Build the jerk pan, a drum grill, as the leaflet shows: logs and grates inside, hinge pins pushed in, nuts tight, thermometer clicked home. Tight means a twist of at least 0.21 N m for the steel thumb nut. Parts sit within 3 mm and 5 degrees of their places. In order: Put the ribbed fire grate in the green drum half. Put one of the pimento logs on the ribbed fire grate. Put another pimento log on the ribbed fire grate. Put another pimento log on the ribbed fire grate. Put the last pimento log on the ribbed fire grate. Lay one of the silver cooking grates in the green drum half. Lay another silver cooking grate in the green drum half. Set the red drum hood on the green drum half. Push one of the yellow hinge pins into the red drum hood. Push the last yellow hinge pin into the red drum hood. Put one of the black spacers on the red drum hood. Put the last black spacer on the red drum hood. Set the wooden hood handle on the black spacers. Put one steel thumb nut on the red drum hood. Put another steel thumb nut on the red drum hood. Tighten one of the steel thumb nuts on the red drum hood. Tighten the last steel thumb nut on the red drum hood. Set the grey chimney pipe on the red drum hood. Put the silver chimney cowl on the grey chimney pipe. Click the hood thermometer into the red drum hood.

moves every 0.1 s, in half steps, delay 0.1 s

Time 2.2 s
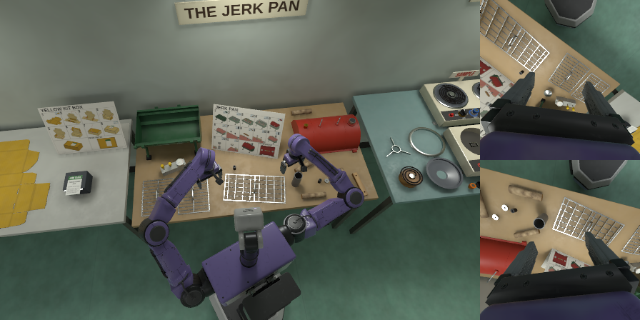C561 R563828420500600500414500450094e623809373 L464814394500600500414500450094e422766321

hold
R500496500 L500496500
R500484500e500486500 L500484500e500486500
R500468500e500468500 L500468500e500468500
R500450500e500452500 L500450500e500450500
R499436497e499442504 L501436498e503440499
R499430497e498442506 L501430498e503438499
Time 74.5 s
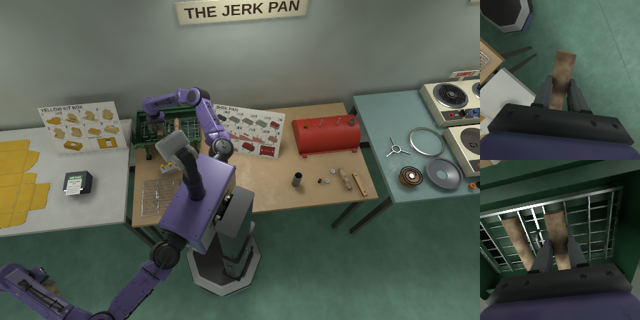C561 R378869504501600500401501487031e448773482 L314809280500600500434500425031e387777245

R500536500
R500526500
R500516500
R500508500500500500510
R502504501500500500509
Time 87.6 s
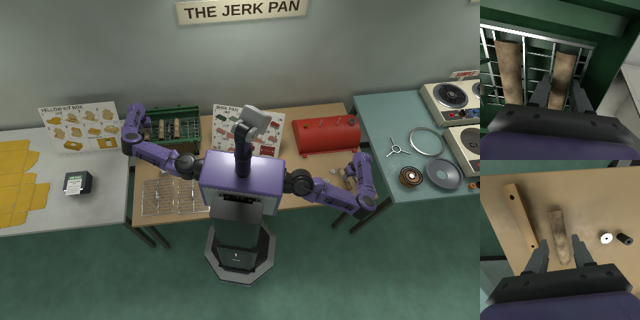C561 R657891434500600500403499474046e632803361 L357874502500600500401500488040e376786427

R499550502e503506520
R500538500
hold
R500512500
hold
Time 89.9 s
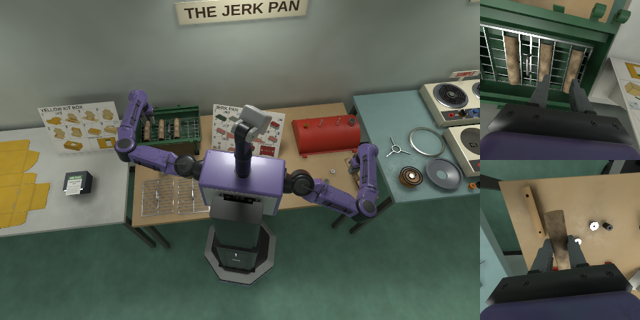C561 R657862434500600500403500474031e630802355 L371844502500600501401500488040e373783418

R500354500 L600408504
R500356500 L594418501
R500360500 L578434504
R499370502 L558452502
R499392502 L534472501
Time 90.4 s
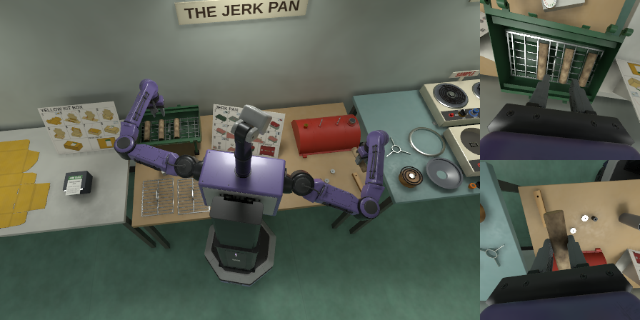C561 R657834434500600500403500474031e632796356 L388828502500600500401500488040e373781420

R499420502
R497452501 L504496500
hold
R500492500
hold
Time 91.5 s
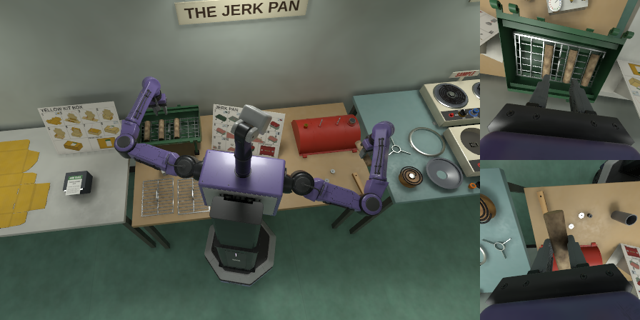C561 R656823436500600500404500473031e633793359 L389826501500600500401500487040e373780419

B498500533
R497498501 L496500499 B498500541
L496500499 B497500549
R497500501 L497500497 B497500556
B496500564
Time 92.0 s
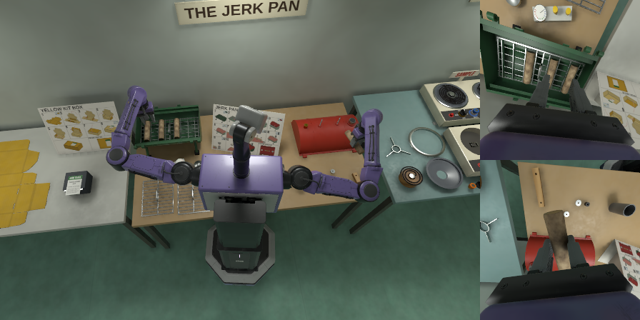C561 R645823457500600500409500459031e633793378 L371826482500600500404500472040e367780399

R497498501 B496500570
R497498501 L499500497500498500500 B496500576
B496500581
L498500499 B495500585
L499500497 B495500587
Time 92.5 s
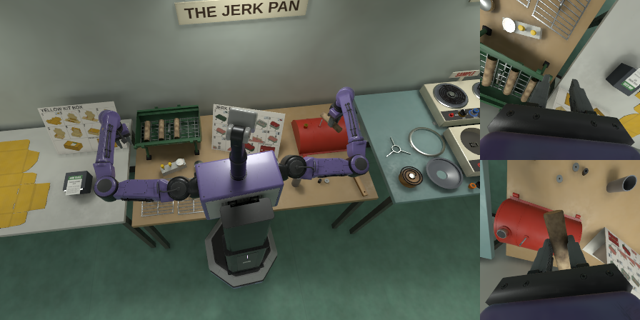C561 R616823490500600500423500437031e627793411 L346826441500600500415500447040e364780360

B495500589
B495500590
B495500590
B495500588
B495500586
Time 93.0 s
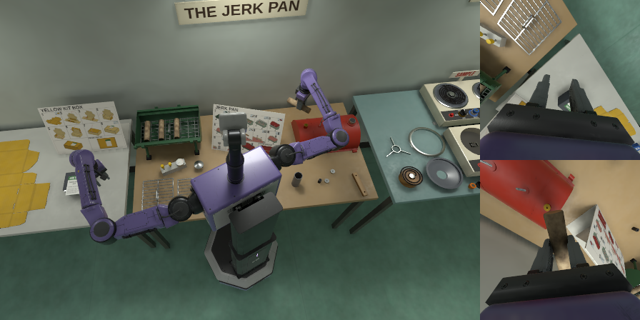C561 R574823517500600500446500416031e609793445 L331826388500600500435500424040e374781316

B495500583
B496500579
L500500500 B496500573
L499500502 B496500567
B496500559
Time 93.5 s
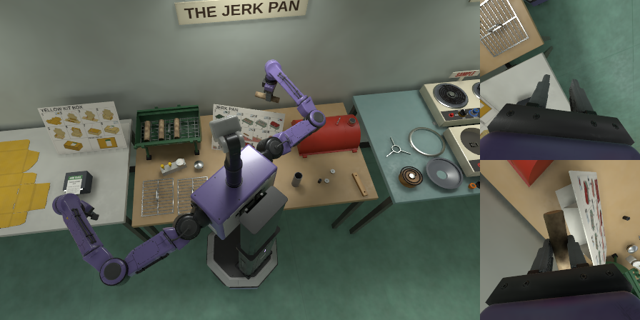C561 R533823529500600500470500405031e585793468 L333826341500600500458500409040e393781283

B497500552
B498500543
R502500501 L499500502 B498500535
R502500501 L499500504 B498500526
B499500517
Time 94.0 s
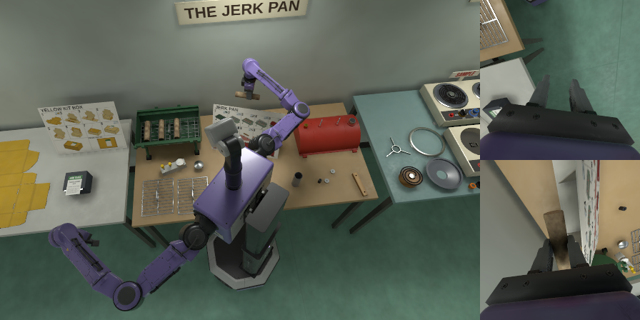C561 R509823531500600500484500401031e570793478 L338826316500600500471500404040e407780267

R504498500 L501498503500502500500
hold
R502500501
L499500502
L500500500
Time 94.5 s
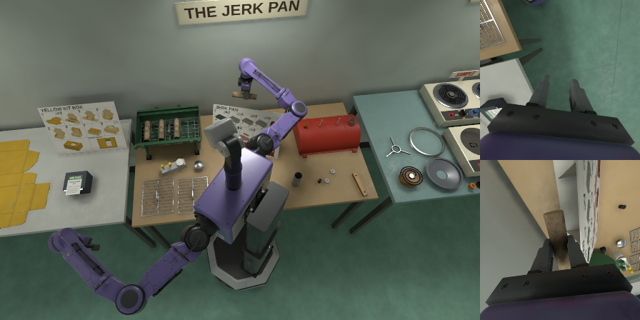C561 R508823531500600500485500401031e569793479 L339826314500600500472500404040e408780266

hold
hold
hold
R482500501500506500500
R462500502500514500500
R429500504500526500500
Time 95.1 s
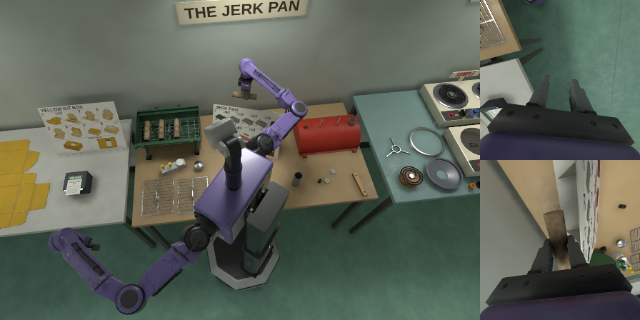C561 R506824532500600500483500402031e568792480 L339826314500600500471500404040e407780266

R403500504500534500500
R381500502500542500500
R369500499502546501500
R364500495502550501500
R363500488501550503500
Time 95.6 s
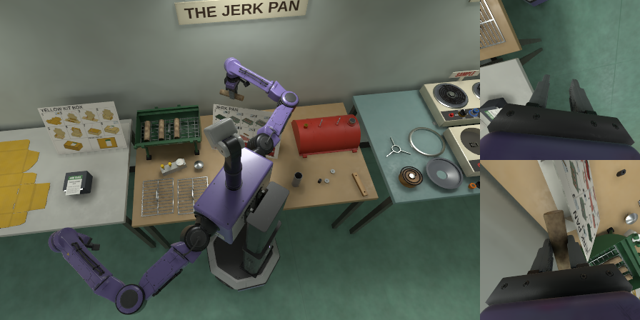C561 R484824532501600500456500410031e554783489 L339826314500600500472500404040e407780266

R363498482501550503500
R364498473501550503500
R367500466502550501500
R370506458500550500500
R376518450500550500500
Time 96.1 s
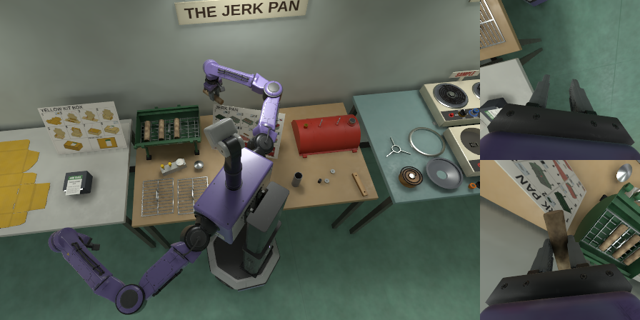C561 R457824528501600500429500430031e534773495 L339826314500600500472500404040e407780266

R382532446499550502500e403480504
R388544442501550503500e411494501
R393556440501550503500e411496496
R399564440501550503500e410502494
R408572446499550502500e416506490
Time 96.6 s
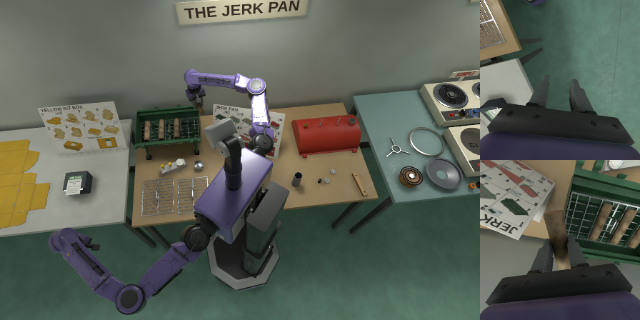C561 R435833517500600500409500458031e515771495 L339826314500600500472500404040e407780266

R424578454500548500500e425516489
R441580463499544502500
R464572477501534503500
R483560489501524503500
R495546496
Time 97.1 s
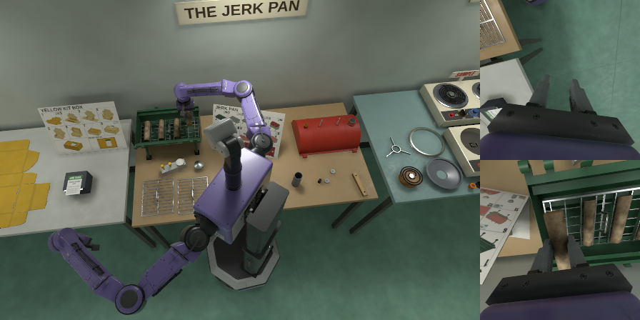C561 R423848510500600500401500485031e504774494 L339826314500600500471500404040e407780266

R500536500
R500522500
hold
hold
hold
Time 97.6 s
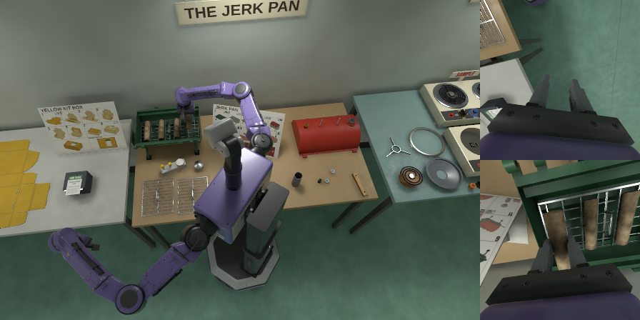C561 R423852510500600500401500487031e503775494 L339826314500600500472500404040e407780266

hold
R502516501
R502534501
R502558501
R501570503e487532499
R502578501e486536498
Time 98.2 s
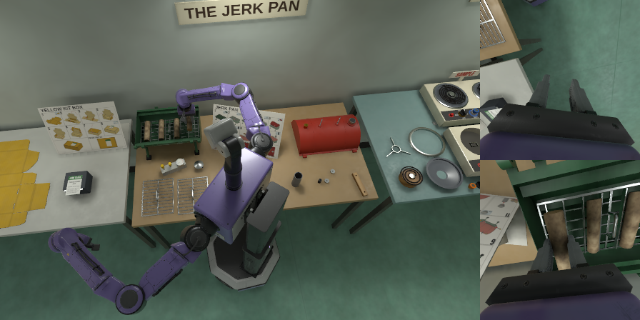C561 R423860510500600500401500487031e501778494 L339826314500600500471500404040e407780266

R502578501e484536498
R502566501e486534498
R502552501
R500536500
R500526500
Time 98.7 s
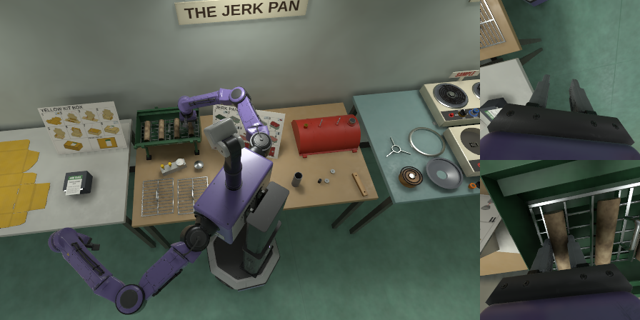C561 R423872510500600500401500487031e499784493 L339826314500600500471500404040e407780266

R500516500
R500508500501500498510
R500502500501500498509
hold
R502502501500500500500
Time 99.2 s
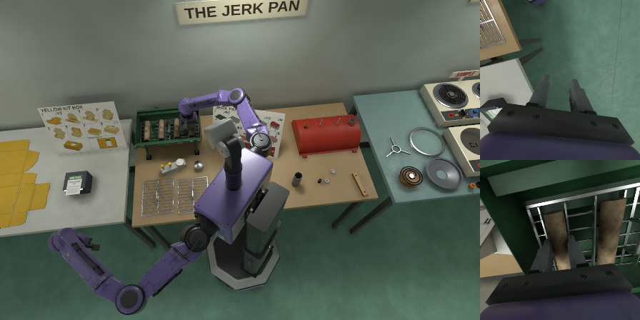C561 R423874510500600500401500487031e498785493 L339826314500600500472500404040e407780266

hold
hold
R500502500
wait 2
R500482500
R500464500
R500450500500496500500
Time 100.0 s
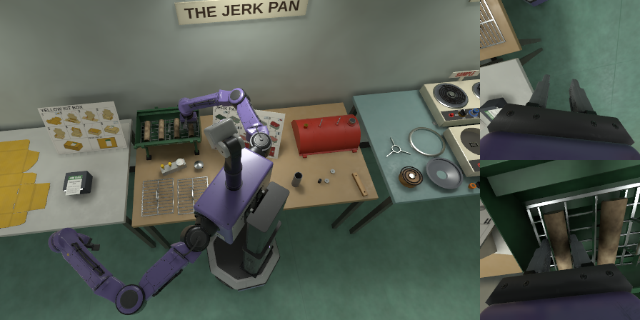C561 R423874510500600500401500487040e498784493 L339826314500600500472500404040e407780266

R501446498500492500500
R501446496500480500500
R500446494500468500495
R500446489500458500500e517486505
R501448481500452500500
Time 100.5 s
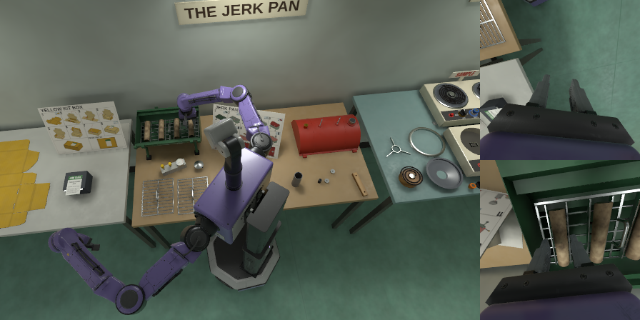C561 R423863510500600500403500476035e501779494 L339826314500600500472500404040e407780266

R503452471500448500500
R504456463500448500500
R505464455500448500500
R504470448500448500500
R505476439500448500500e512494503
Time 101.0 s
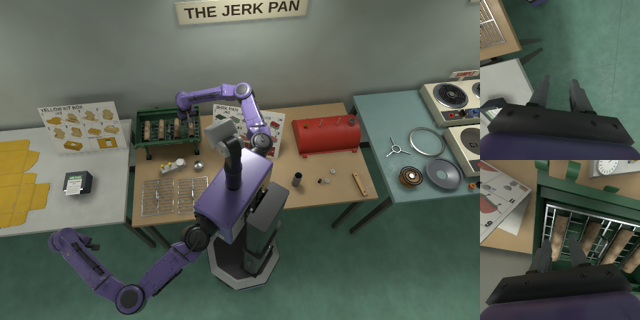C561 R424854503499600500417500444035e505776494 L339826314500600500472500404040e407780266

R505480435501448498500e510498502
R506484431499448497500
R507488429499448497500
R507492429498448499500
R507498429500448500500
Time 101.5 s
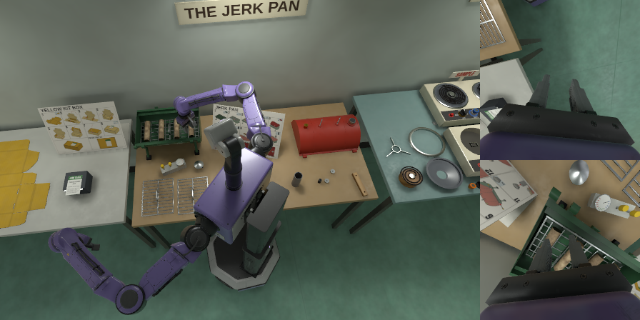C561 R425850490500600500443500418035e506776495 L339826314500600500472500404040e407780266

R507502429500448500500
R507504429500448500500e492506499
R505502429498448499500e492508499
R507502429498448499500
R507504429500446500500
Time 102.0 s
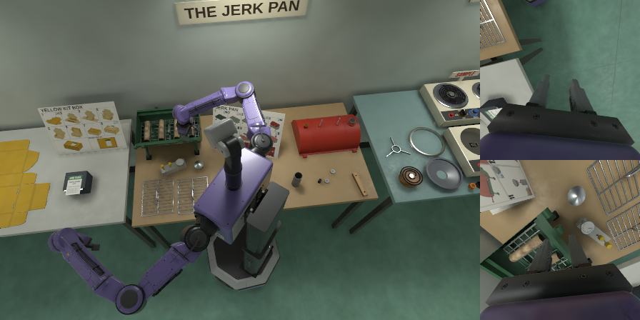C561 R426851476500600500475500403035e505776494 L339826314500600500471500404040e407780266

R506506431500446500500
R507508429500448500500
R505510429498448499500
R507514429500448500500e480516496
R506516431500448500500e478518495
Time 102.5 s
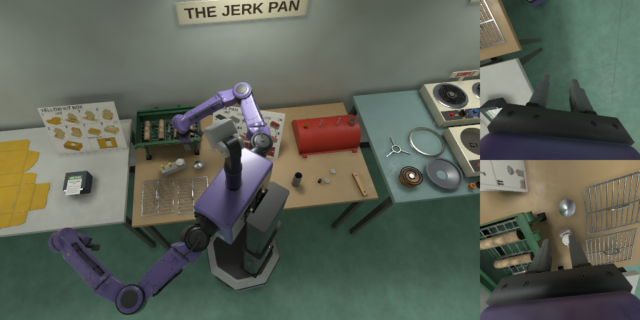C561 R427852462500600500512500401035e501777493 L339826314500600500472500404040e407780266

R506518431500448500500
R506518431500448500500
R506518431498448499500
R506518431500448500500
R506518431500448500500
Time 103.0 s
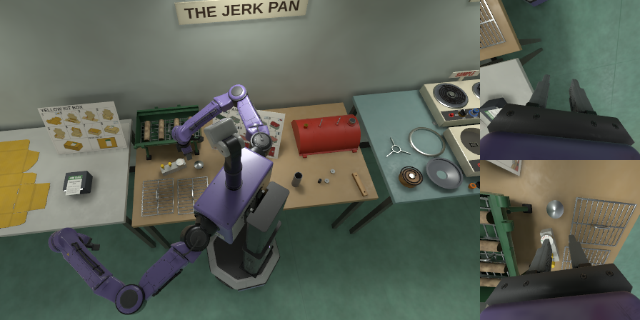C561 R428855448500600500547500412035e495780492 L339826314500600500471500404040e407780266

R506518431500448500500e467518487
R506520431500448500500
R505520433498448499500
R505520433497448501500
R507522434499448502500
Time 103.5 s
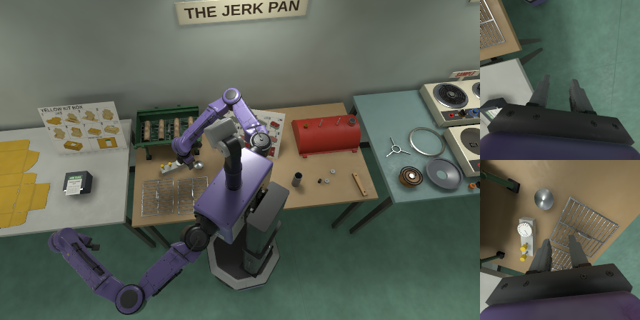C561 R429859435500600500575500434035e488783488 L339826314500600500472500404040e408780266

R506522436500448500500e465526479
R506524438500448500500
R505526439500448500500
R504528441500448500500
R505530446500448500500
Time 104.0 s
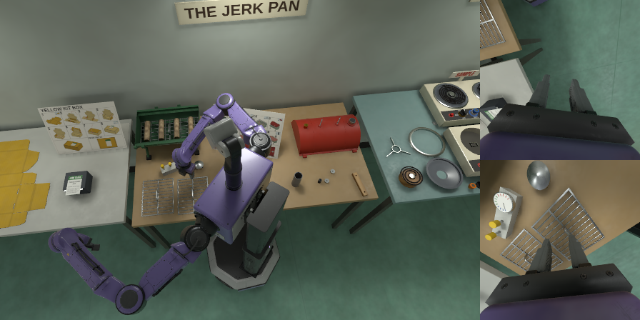C561 R429864422500600500594500465035e480788484 L339826314500600500472500404040e407780266

R506532448500448500500e471530475
R505536455500448500500e477536478
R504540463499450502500e482538480
R502540475499456502500e489536485
R502540484498466499500
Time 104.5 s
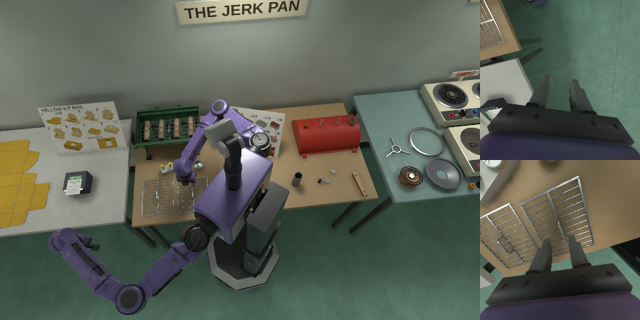C561 R430871413500600500600500500035e475794479 L339826314500600500472500404040e407780266

R501538492500478500500
R501538498
R500528500
hold
hold
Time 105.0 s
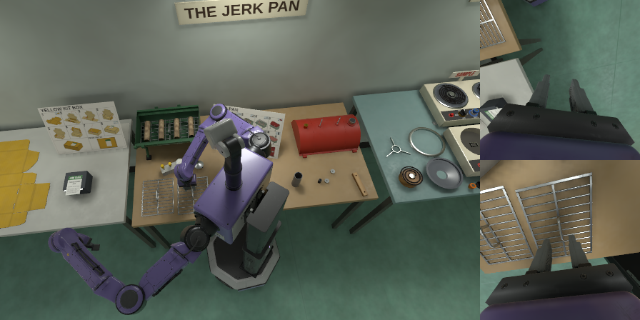C561 R430878411500600500599500513035e475798478 L339826314500600500472500404040e407780266

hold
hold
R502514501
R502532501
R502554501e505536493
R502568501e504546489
